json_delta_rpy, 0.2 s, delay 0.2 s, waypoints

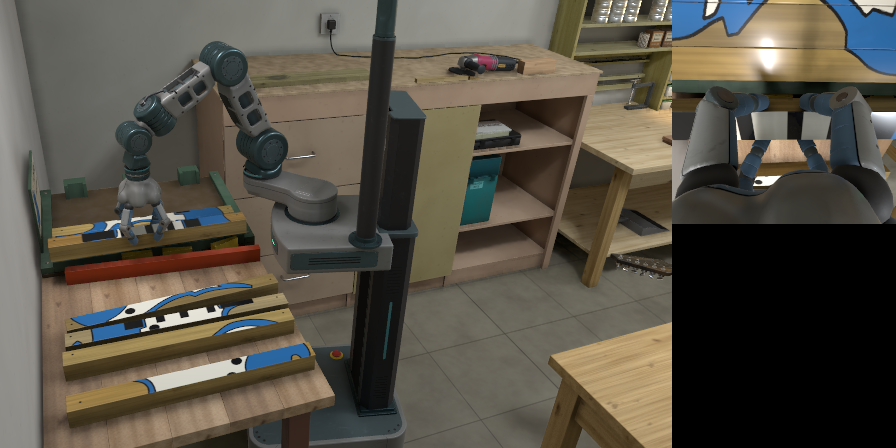R 512 70 928, 0 -1 -100, -86 51 0, 61, tips 0 -40 156, 40 0 157, 0 41 157, -41 0 157. Base. Camera 286 1529 1770, -17 -86 -49, -99 16 6

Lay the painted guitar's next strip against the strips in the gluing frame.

{"arm": {"position": {"x": 22.4, "y": -90.5, "z": 6.6}, "rotation": {"roll": -0.3, "pitch": -0.3, "yaw": 0.0}, "grip": 0.30, "thumb": {"thumb_x": 0.0, "thumb_y": 25.1, "thumb_z": -9.9}, "index": {"index_x": -38.2, "index_y": 0.0, "index_z": -18.4}, "middle": {"middle_x": 0.0, "middle_y": -38.6, "middle_z": -18.2}, "ring": {"ring_x": 39.1, "ring_y": 0.0, "ring_z": -19.0}}, "base": {"forward": 0.1, "left": 0.0, "turn_left": -0.1}}
